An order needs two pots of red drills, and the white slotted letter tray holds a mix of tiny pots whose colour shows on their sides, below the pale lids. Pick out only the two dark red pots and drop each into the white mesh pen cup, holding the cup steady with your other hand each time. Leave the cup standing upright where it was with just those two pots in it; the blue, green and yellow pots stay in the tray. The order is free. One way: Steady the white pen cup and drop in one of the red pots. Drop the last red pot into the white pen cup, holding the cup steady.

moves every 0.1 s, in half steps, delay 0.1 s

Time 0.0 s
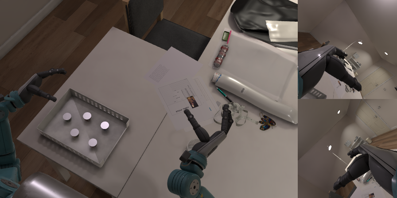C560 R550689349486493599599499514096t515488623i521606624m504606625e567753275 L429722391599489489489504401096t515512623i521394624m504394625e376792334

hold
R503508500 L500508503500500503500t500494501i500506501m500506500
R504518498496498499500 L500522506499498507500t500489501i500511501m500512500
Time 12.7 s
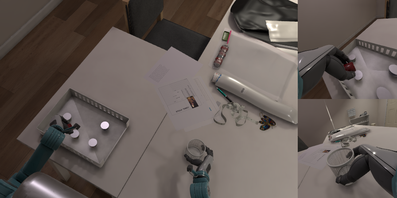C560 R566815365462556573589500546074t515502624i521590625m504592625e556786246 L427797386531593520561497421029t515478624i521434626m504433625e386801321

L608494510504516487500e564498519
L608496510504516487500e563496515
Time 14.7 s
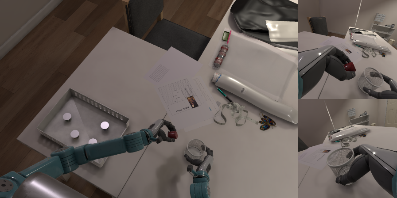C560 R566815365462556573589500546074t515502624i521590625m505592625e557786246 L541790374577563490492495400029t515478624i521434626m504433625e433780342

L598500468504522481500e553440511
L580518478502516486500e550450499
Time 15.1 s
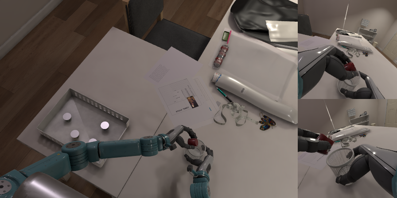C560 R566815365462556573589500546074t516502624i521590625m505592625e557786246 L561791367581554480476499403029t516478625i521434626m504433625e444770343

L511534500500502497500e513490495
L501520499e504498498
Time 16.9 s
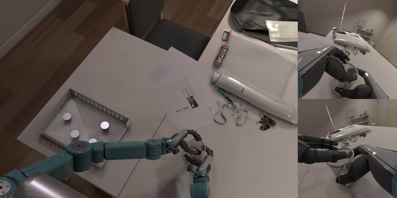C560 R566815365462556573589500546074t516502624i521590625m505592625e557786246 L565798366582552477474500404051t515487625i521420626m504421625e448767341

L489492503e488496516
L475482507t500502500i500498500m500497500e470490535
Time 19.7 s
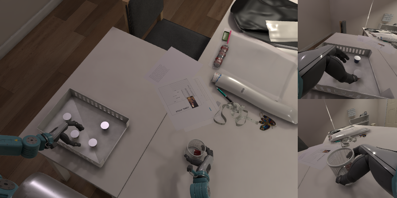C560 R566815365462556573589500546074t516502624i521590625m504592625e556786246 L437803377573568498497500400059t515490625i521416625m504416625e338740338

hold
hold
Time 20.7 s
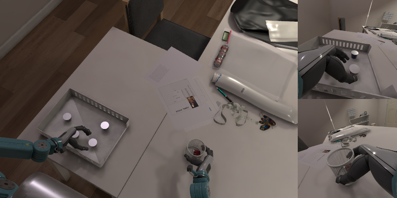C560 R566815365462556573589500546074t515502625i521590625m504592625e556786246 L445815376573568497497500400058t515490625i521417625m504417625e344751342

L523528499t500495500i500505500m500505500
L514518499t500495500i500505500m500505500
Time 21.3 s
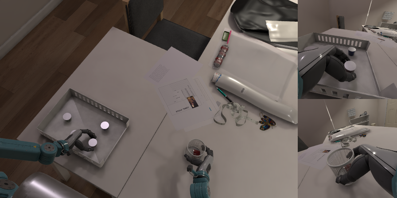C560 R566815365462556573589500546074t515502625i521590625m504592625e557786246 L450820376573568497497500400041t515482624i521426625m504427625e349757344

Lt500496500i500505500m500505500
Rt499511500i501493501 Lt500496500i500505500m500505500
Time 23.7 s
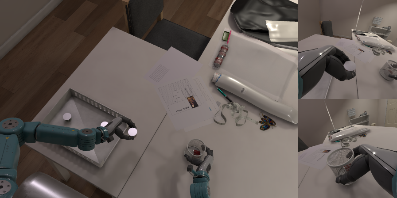C560 R566815365462556573589500546074t515503625i521590625m504592625e557786246 L498793378577563490488499401029t515478624i521433625m504433625e383763361

L606494492500506494500e598512503
L607494487500506494500e597510495
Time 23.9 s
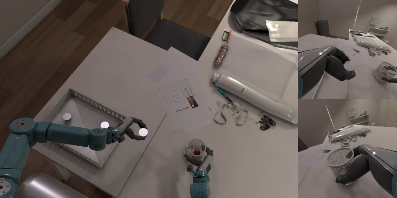C560 R566815365462556573589500546074t515503625i521590625m504592625e557786246 L509792377578562488486499401029t515478624i521433625m504433625e393764362

L605494483500506494500t500489498m501504499e597506489
L605494480500506494500e594504484
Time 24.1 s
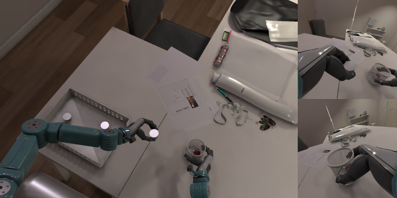C560 R566815365462556573589500546074t515503625i521590625m504592625e557786246 L521791376579560486484499401029t515478624i521433625m504433625e404765362

L604496476498508493500e594502478
L605494475500508492500e592498474
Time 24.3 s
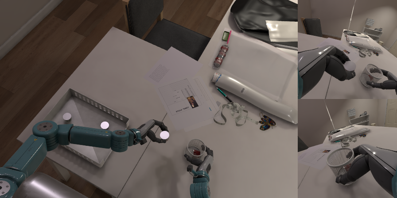C560 R566815365462556573589500546074t516503625i521590625m504592625e557786246 L532791373580558484481499402029t515477624i521433625m504433625e414766361

L602494475500506492500e594492467
L604496476500506494500e595488459
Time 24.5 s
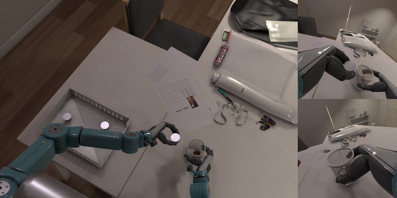C560 R566815365462556573589500546074t516503625i521590625m504592625e557786246 L543790371581556481478499402029t515477624i521433625m504433625e424765358

L601500479500506494500e595478457
L582518485500506494500e579474459
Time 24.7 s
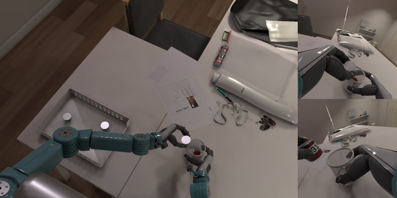C560 R566815365462556573589500546074t516503625i521590625m504592625e557786246 L554789368581554479475500403029t515477624i521433625m504433625e434764354

L556536492e559480462
L527540498500500497500e536496470
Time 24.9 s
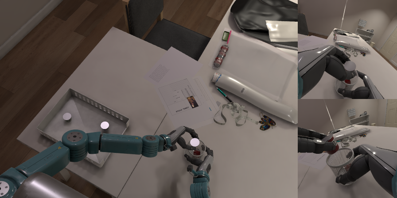C560 R567815365462556573589500546074t516503625i521590625m504592625e557786246 L563792366582553477473500404029t515477624i521433625m504433625e443761349

L510534501e515510481
L501520501
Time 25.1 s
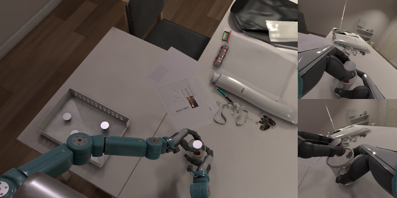C560 R566815365462556573589500546074t516503625i521590625m504592625e556786246 L565796366582552477473500404029t515477624i521433625m504433625e447760346

L499508501500500500500
Rt499511500m501496500
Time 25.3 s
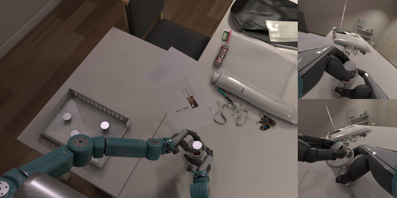C560 R566815365462556573589500546074t516503625i521590625m504592625e557786246 L565797366582552478474500404029t515477624i521433625m504433625e448761345

hold
Lt500492498i500505499m500503499
Lt500497500i500502500m500501500
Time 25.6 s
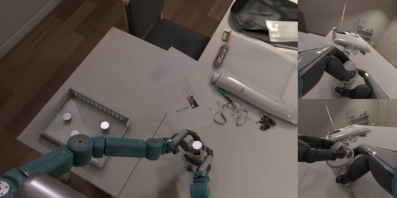C560 R566815365462556573589500546074t515503625i521590625m505592625e557786246 L565797366582552477473500404029t515477624i521433625m504433625e448761345

Lt500501500i500499500m500499500
Lt500501500i500499500m500499500
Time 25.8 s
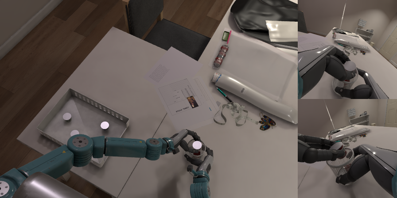C560 R566815365462556573589500546074t515503625i521590625m505592625e557786246 L565797366582552477473500404030t515478624i521433625m504433626e448761345

Lt500502500i500498500m500498500
Lt500502500i500497500m500497500
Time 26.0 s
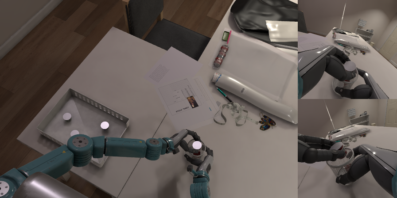C560 R566815365462556573589500546074t515503625i521590625m505592625e557786246 L565797366582552477473500404033t515479624i521432625m504432626e448761345

Lt500505500i500493500m500493500
Lt500507500i500491500m500490500
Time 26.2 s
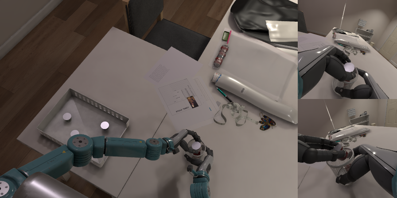C560 R566815365462556573589500546074t515503625i521590625m505592625e557786246 L565797366582552477473500404036t515481624i521430625m504430626e448761345

Lt500505500i500492500
hold
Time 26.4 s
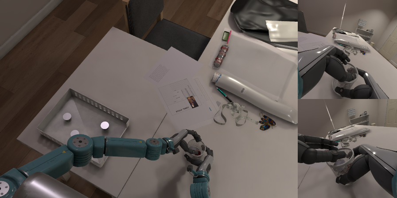C560 R566815365462556573589500546074t515503625i521590625m505592625e557786246 L565797366582552477473500404046t515485624i521424625m504423626e448761345

hold
hold
hold
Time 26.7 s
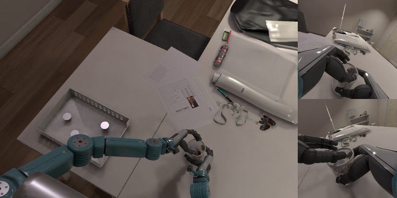C560 R566815365462556573589500546074t515503625i521590625m505592625e557786246 L565797366582552477473500404050t515486624i521421625m504421626e448761345

L490494502
Rt500508500i500494500m500497500 L478484507t501502500i500498500m500498500
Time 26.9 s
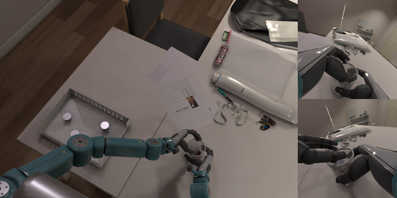C560 R566815365462556573589500546074t515503625i521590625m505592625e557786246 L565797366582552477473500404050t515486624i521421625m504421626e448761345

R500500500t500503500i500498500m500499500 L457470514t501507500i500492500m500492500
R501498499t500499500i500501500m500501500 L437458518t500513500i500487500m500487500
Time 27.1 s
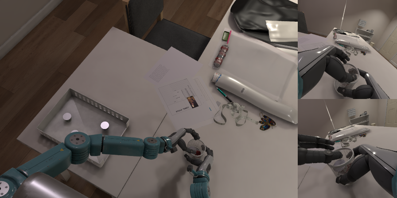C560 R566815365462556573589500546074t515502625i521590625m505592625e557786246 L562795367582552478474500404052t515487624i521420625m504420626e445761347

Rt500499500i500502500m500502500 L422454520t500516500i500483500m500483500e416482561
Rt500498500i500502500m500502500 L413454523t500514500i500487500e412476557
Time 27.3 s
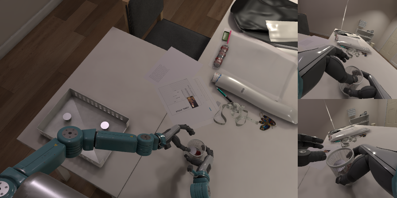C560 R567815365462556573589500546076t515501624i521591625m505593625e557786246 L554790369582552478474500403069t515495625i521411625m504411626e438761353

Rt500498500i500503500m500503500 L409460525t500508500e407476550
R500500497t500495500i500507500m500506500 L408462526e407478542
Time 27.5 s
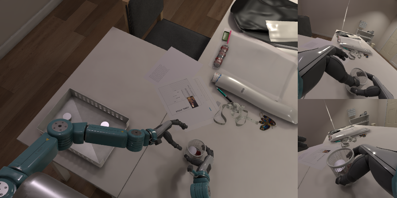C560 R567814365462556573589500546078t515500624i521593625m505594625e557786245 L545786372582552478474500403087t515504625i522402625m504402626e429758359

R504496493t500490499i500511500m500511500 L412466525m500499500e411478532
R508488486t500490499i500510499m500510500 L420468522e419476523
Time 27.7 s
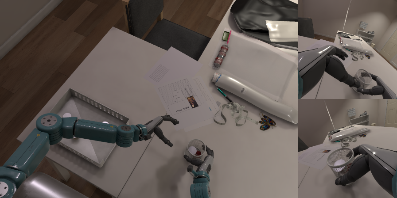C560 R567814364462556573589500546085t515497624i521597625m505598626e557786245 L535782374582552478474500403089t515506625i522401625m504402626e419756364

R516478471t500493499i500506499 L443478515
R521468457 L464488510
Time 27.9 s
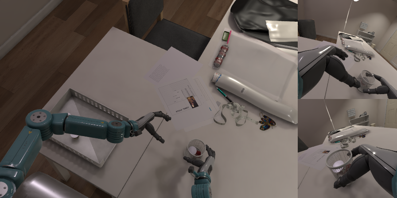C560 R568813362462556574589500546096t515490624i521605625m505605626e558785244 L527779376582552478474500403090t515506625i522401625m504401626e410754366

R528460449 L485494505
R528456447t500499500
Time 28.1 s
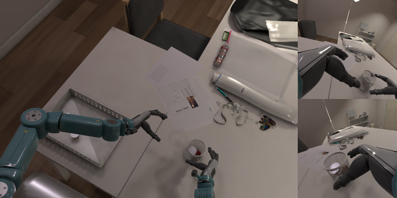C560 R570809357462556574589500545096t515488623i521606624m505606626e560783239 L524778377582552478474500404090t515506625i522401625m504401626e406753367

R526448448 L500500500
R525440449
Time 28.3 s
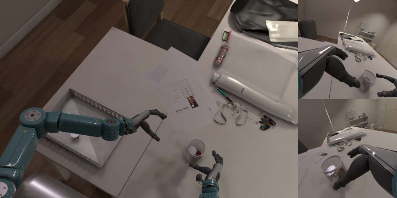C560 R573804352462556574589500545096t515488623i521606624m505606626e563779234 L524778377582552478474500404090t515506625i522401625m504401626e405753367

R524436454
R521440460 L500500500
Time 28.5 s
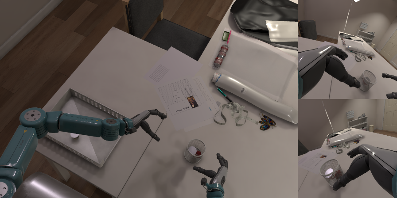C560 R576797346463556574589500545096t515487623i521606624m505606626e567774228 L524778377582552477473500404090t515506625i522401625m504401626e405753367

R514456473
R509472484e515468484
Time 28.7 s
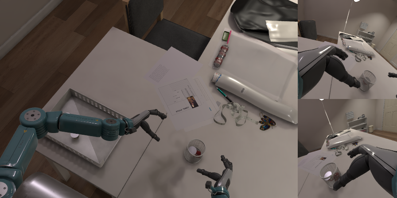C560 R578791342463556574589500545096t515487623i521606624m505606626e569769224 L524778377582552477473500404090t515506625i522401625m504401626e405753367

R504488493
R501496499
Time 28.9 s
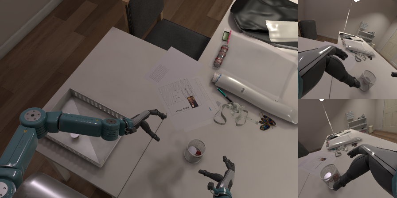C560 R579789341463556574589500545096t515487623i521606624m505606626e571765222 L524778377582552477473500404090t515506625i522401625m504401626e405753367

hold
R500500500
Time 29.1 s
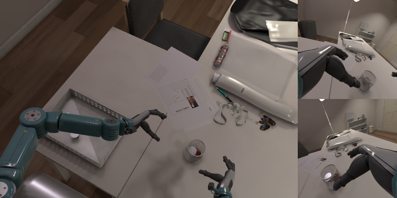C560 R579789341462556574589500546096t515487623i521606624m505606626e571765221 L524778377582552477474500404090t515506625i522401625m504401626e405753367

hold
hold
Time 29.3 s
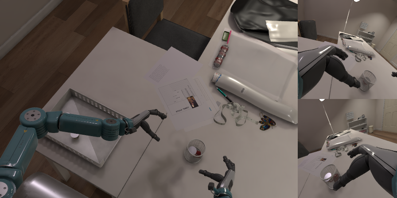C560 R579789341462556573589500546096t515487623i521606624m505606626e571765222 L524778377582552477474500404090t515506625i522401625m504401626e405753367

hold
hold
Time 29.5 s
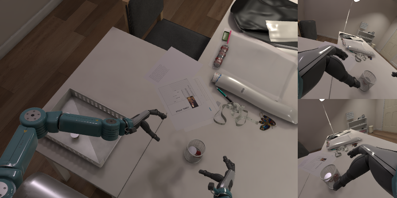C560 R579789341462556573589500546096t515487623i521606624m505606626e571764221 L524778377582552477474500404090t515506625i522401625m504401626e405753367

hold
hold
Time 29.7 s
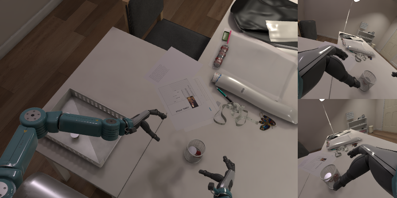C560 R579789341462556573589500546096t515487623i521606624m505606626e571764221 L524778377582552477474500404090t515506625i522401625m504401626e405753367

done
